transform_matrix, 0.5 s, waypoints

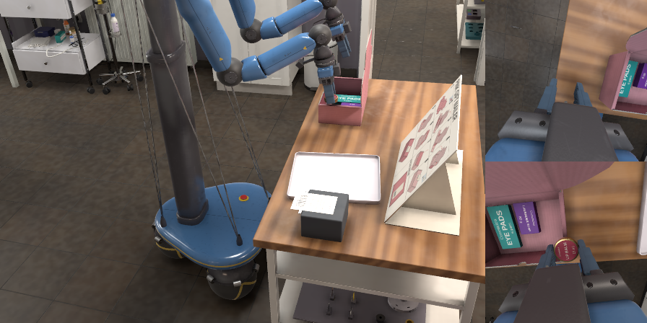R 519 -84 110, 18 -1 -98, 8 -100 2, 45. L 528 279 123, 34 -1 -94, -2 -100 0, 36. Base. Camera 739 -1763 990, -27 79 -56, 96 27 -8
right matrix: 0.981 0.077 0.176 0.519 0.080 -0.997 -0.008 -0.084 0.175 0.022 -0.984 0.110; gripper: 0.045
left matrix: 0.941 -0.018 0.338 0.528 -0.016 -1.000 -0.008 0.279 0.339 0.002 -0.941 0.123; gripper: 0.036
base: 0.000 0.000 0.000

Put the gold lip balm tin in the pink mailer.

right matrix: 0.953 0.248 0.173 0.524 0.252 -0.968 -0.002 -0.034 0.166 0.046 -0.985 0.107; gripper: 0.036
left matrix: 0.936 -0.018 0.351 0.529 -0.016 -1.000 -0.010 0.278 0.351 0.004 -0.936 0.122
base: 0.000 0.000 0.001
